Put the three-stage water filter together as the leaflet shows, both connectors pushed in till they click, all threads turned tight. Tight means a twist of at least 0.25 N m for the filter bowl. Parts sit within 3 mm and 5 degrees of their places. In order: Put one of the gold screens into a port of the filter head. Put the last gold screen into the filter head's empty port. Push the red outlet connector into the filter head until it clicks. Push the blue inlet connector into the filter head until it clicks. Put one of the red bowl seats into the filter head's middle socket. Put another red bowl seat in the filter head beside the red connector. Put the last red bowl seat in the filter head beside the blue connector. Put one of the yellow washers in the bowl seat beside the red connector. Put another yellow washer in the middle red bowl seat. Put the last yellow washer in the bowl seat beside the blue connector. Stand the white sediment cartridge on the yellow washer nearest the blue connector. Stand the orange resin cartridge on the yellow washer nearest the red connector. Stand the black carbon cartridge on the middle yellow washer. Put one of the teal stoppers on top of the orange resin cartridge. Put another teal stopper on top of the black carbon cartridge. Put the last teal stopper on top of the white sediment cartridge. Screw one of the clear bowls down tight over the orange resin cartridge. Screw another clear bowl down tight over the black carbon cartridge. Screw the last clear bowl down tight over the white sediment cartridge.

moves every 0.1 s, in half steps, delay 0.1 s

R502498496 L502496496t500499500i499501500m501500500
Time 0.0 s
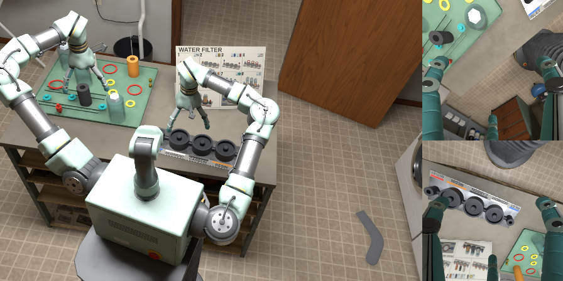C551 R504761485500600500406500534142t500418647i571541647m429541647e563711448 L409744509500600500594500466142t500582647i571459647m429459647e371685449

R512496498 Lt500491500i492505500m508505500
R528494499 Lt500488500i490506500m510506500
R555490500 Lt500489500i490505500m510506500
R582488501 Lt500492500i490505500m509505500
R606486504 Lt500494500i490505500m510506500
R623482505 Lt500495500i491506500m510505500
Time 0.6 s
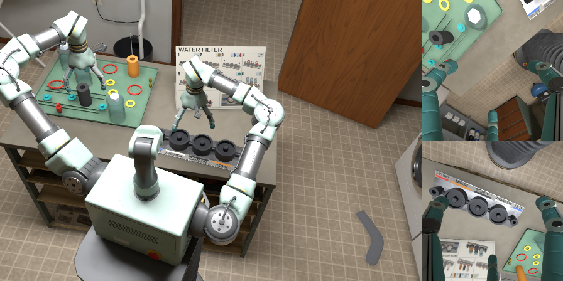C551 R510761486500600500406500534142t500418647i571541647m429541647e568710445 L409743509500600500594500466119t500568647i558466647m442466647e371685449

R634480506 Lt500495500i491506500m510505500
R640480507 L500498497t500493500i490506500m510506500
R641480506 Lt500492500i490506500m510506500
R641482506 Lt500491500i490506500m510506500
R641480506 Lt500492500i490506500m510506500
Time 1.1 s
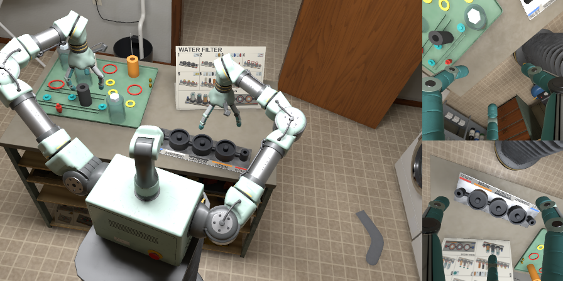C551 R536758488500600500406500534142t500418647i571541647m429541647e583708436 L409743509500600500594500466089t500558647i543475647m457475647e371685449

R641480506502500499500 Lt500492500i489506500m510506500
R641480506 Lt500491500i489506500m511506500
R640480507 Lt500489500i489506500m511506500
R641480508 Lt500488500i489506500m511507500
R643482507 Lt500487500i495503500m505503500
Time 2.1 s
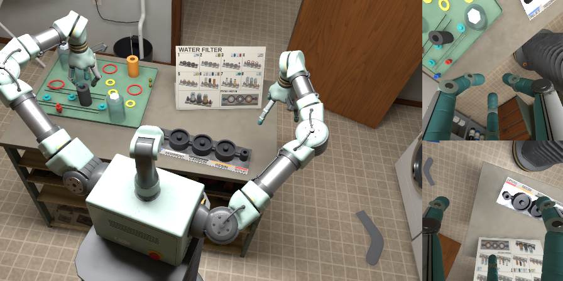C551 R590751492500600500406500534142t500418647i571541647m429541647e595704423 L409744509500600500594500466025t500525645i516491645m484491645e371685449

R524494498 Lt500485495i485509492m515509492
R510496497 Lt500500501i501500500m499500500
Li509495504m491495504
Lm488493506
hold
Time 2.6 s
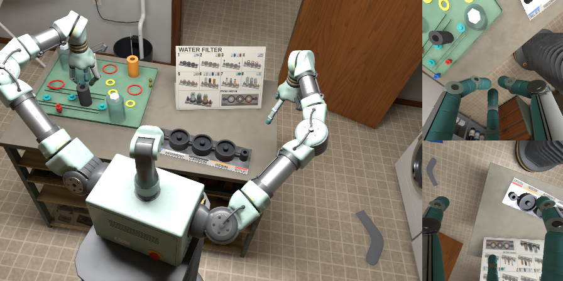C551 R595750492500600500406500534142t500418647i571541647m429541647e595704422 L409744509500600500594500466023t500522646i516491645m484491645e371685449

hold
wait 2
R500496494 L500494494
L502494493
hold
R500498494
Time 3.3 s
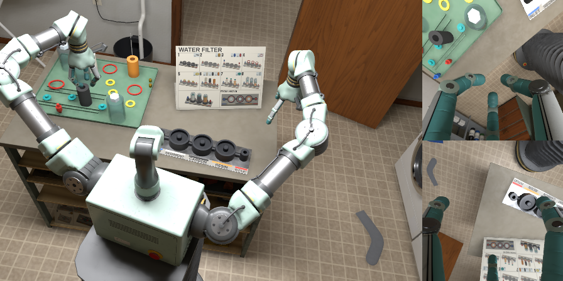C551 R595750492500600500406500534142t500418647i571541647m429541647e595704422 L409743509500600500594500466029t500523646i519489646m480489647e371685449

hold
hold
hold
B501501497
B502503488
B504507476
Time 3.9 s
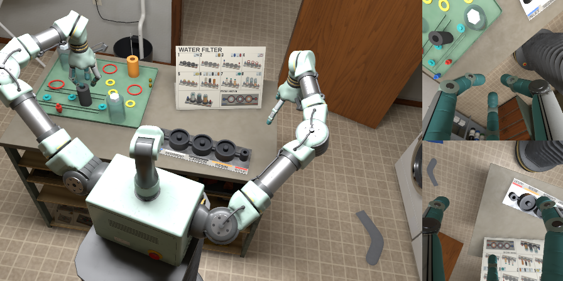C551 R595750491500600500406500535142t500418647i571541647m429541647e595704422 L410743510500600500594500465029t500523646i519489646m480489647e371685449

B507510463
B509514451
B511516441
B513518433
B515520427
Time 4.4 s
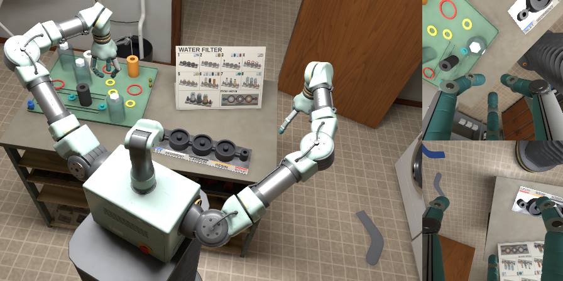C551 R610750474500600500415500552142t500418647i571541647m429541647e597704406 L432743528500600500585500448029t500523646i519489646m480489647e383685477

B515521423
B515521421
B515521422
B515521425
B514519431
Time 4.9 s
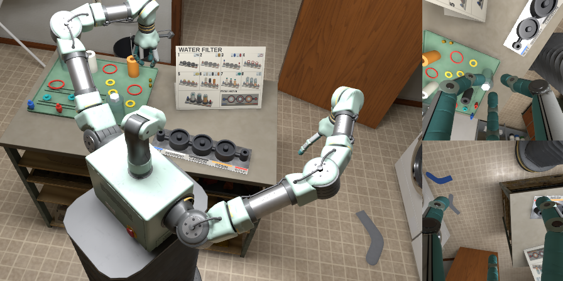C551 R625750448500600500431500572142t500418647i571541647m429541647e595704387 L466743545500600500569500428029t500523646i519489646m480489647e403685505

B512517438
L499496496 B510514447
B508512458
B506508470
B503505483
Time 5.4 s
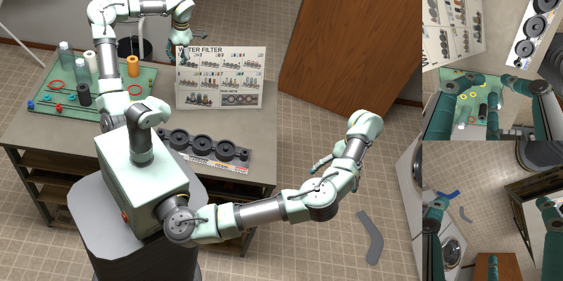C551 R632750424500600500447500585142t500418647i571541647m429541647e589704369 L496743552500600500553500415029t500523646i519489646m480489647e429685528

hold
hold
hold
hold
hold
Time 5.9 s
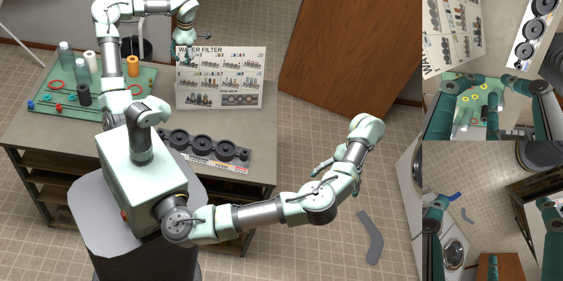C551 R631750423500600500448500586142t500418647i571541647m429541647e588704368 L497743552500600500552500415029t500523646i519489646m480489647e430685529

L492504506499494498500t500498500i499501500m502500500
L480512517499486498500t500497499i495502498m506503498
L466524531497476497500t500498500i499500500m501501500
L454534545495468497500t500496499i495503498m506504498
L446544557493460495500t500501501i502499501m499499501
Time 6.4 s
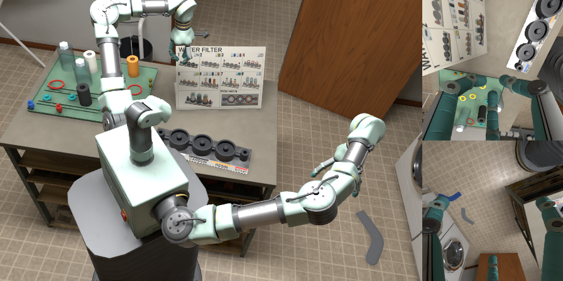C551 R632750423500600500448500585142t500418647i571541647m429541647e588704368 L495746555501600499559498419024t500521646i517490646m483491646e428687530

L440550565493454495500t500501501i502499501m498499501
L436554570495450494500m497498501
L433556570495450494500
L433554570496450493500e459568519
L433554570496450493500
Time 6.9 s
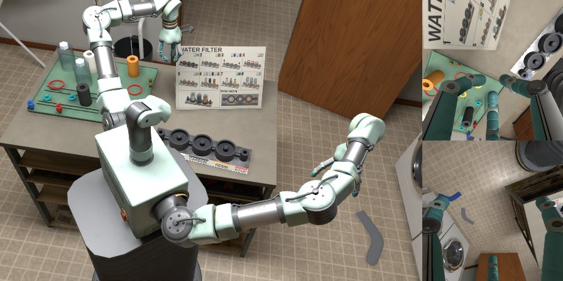C551 R632750423500600500448500585142t500418647i571541647m429541647e588704368 L483756569506600495581492441026t500521647i518489646m482490647e420697534

L433554570496448493500
L433556570498448491500
L434558567498448491500
L435566566498450491500
L440584559499456493500
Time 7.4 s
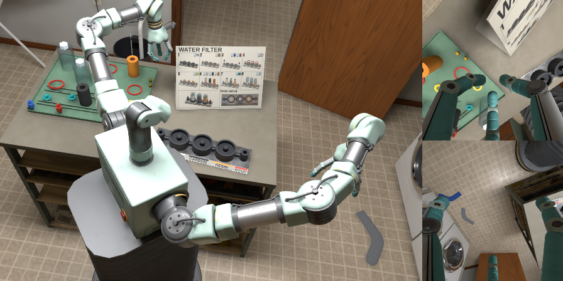C551 R632750423500600500448500585142t500418647i571541647m429541647e588704368 L470768583514599496595485473026t500521647i518489646m482490647e411711536

L449606551499462493500
L457626542500468494500e481604511
L463636534500474494500e485608510
L468640527502476496500e491594508
L471638525502478496500
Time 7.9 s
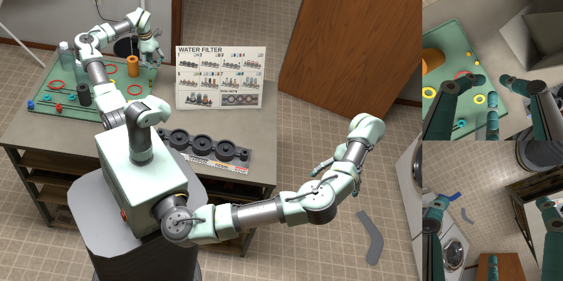C551 R632750423500600500448500586142t500418647i571541647m429541647e588704368 L461790594520598499598480497026t500521647i518489646m482490647e406729538

L476628518502482499500
L478612514502484499500
L484588509502490499500
L487564503502494499500
L493536498
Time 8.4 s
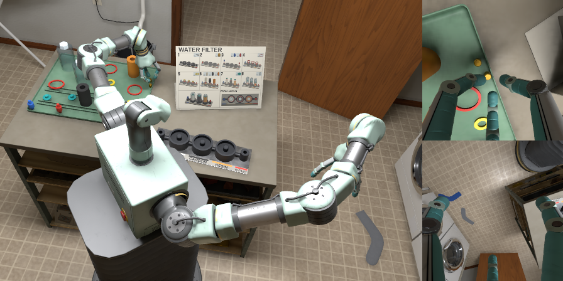C551 R632750423500600500448500586142t500418647i571541647m429541647e588704368 L457814598521598501597479508026t500521647i518489646m482490647e406741539

L496516495
hold
hold
hold
hold
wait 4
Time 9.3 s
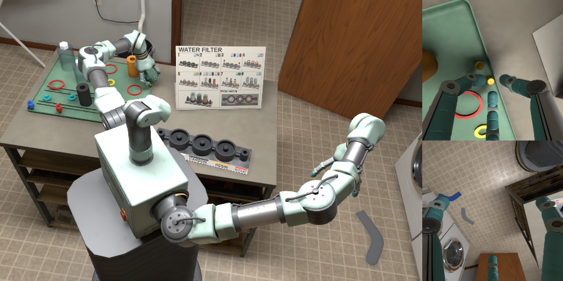C551 R632750423500600500448500586142t500418647i571541647m429541647e588704368 L457818598521598502597479509026t500521647i518489646m482490647e406744539

L498508491502498496500
L497522490502498493500
L494530490
L495528491
L496518493500500497500
L498510494
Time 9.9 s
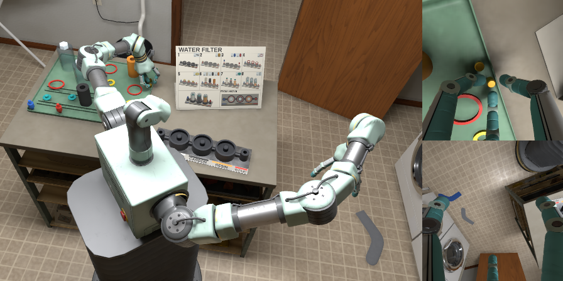C551 R632750423500600500448500586142t500418647i571541647m429541647e588704368 L457822598524597503597476509026t500521647i518489646m482490647e406744539

hold
hold
L498496494500500500500
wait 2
Lt500495500i497502500m504502500
Lt500494500i496502500m505503500
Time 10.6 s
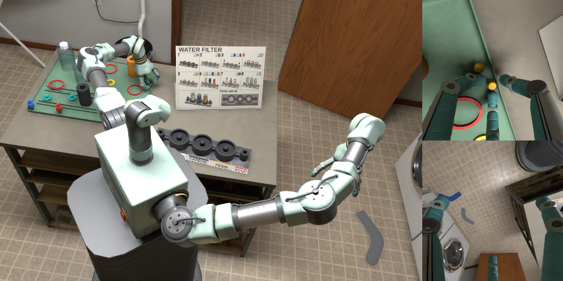C551 R632750423500600500448500586142t500418647i571541647m429541647e588704368 L457823598525597502596475509026t500521647i518489646m482490647e406745539

Lt500494500i496502500
Lt500494500i496502500m505503500
Lt500494500i496503500m505503500
Lt500496500i496503500m505503500
Lt500497499i498501499m503502498
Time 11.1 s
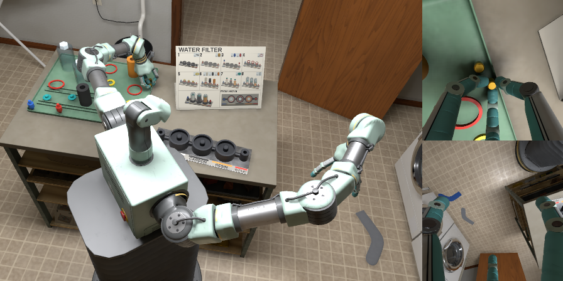C551 R632750423500600500448500586142t500418647i571541647m429541647e588704368 L457823598525597502596475509012t500513648i514492647m488493648e406745539

Lt500494496i494504496m508504495
Lt500491495i489506494m511507493
Lt500490495i488506494m512507493
hold
Li489506494
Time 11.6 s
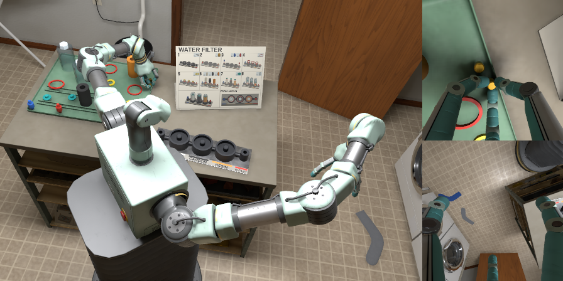C551 R632750423500600500448500586142t500418647i571541647m429541647e588704368 L457823598525597502596475509010t500512647i513492647m489493647e406745539

Lt500494497i493504496m508505495
hold
Li492504496
hold
hold
L496494495
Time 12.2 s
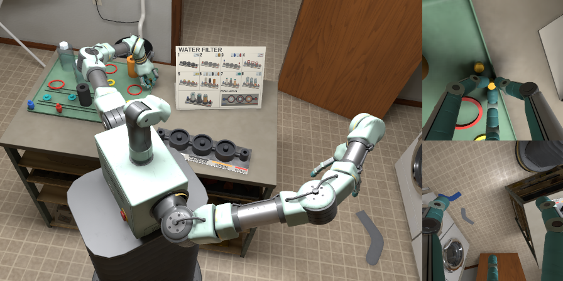C551 R632750423500600500448500585142t500418647i571541647m429541647e588704368 L457823598525597502596475509011t500512647i513492646m489493647e406745539

L493492495
L487488498
L482486497
L485488497
hold
